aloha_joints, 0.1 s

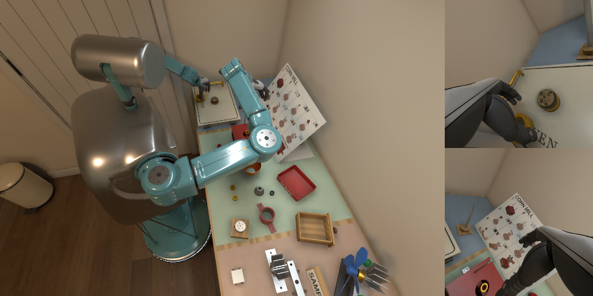R joints 98 10 -75 94 53 -99 76, 539 16 1041, 0 0 -100, 100 0 0, 96, tips 15 -12 123, 21 106 124, 4 106 125. L joints 91 72 -104 123 38 -79 103, 463 380 856, 0 0 -100, -76 -65 0, 67, tips 16 -6 125, 22 -87 126, 4 -88 126. Torso joints 264. Base. Camera 112 -544 1666, 25 53 -81, 88 -48 -4
[1.596, 1.264, -1.822, 2.151, 0.662, -1.372, 1.800, 0.70, 0.016, -0.006, 0.125, 0.022, -0.087, 0.126, 0.004, -0.088, 0.126, 1.714, 0.168, -1.304, 1.645, 0.919, -1.725, 1.333, 1.00, 0.015, -0.012, 0.123, 0.021, 0.106, 0.124, 0.004, 0.106, 0.125, 0.264, 0.000, 0.000, 0.000]

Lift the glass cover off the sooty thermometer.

[1.593, 1.139, -1.793, 2.078, 0.696, -1.416, 1.825, 0.70, 0.016, -0.005, 0.125, 0.022, -0.088, 0.126, 0.004, -0.088, 0.126, 1.714, 0.168, -1.303, 1.646, 0.919, -1.726, 1.334, 1.00, 0.015, -0.012, 0.123, 0.021, 0.106, 0.124, 0.004, 0.106, 0.125, 0.263, 0.000, 0.000, 0.000]
